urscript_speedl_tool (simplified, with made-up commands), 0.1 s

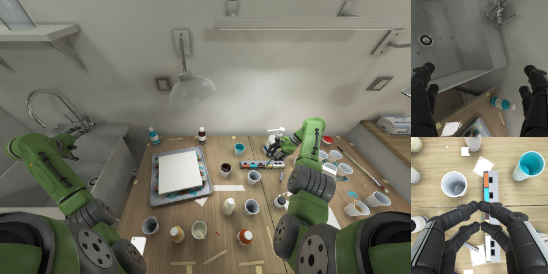R 371 651 437, -42 91 0, 0 0 100, 0, tips 18 -8 146, 18 5 146, -18 8 147, -18 -6 147. L -625 519 423, -30 71 64, 29 -57 77, 126, tips 18 74 147, 18 -74 147, -18 -74 147, -18 74 147. Base. Head 0 48. Camera 830, 0 74 67, 100 0 0

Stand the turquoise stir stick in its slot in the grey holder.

right: speedl(in_tool([0.104, 0.060, 0.060, 0.04, 0.00, 0.02]), a=5)
right: rq_move(255)
right: set_thumb([0.000, 0.000, 0.000])
right: set_index([0.000, 0.000, 0.000])
right: set_middle([0.000, 0.000, 0.000])
right: set_ring([0.000, 0.000, 0.000])
left: speedl(in_tool([0.000, 0.000, 0.000, 0.00, 0.00, 0.00]), a=5)
left: rq_move(0)
left: set_thumb([0.000, 0.000, 0.000])
left: set_index([0.000, 0.000, 0.000])
left: set_middle([0.000, 0.000, 0.000])
left: set_ring([0.000, 0.000, 0.000])
set_base([0.000, 0.000, 0.00])
set_head([0.00, 0.00])
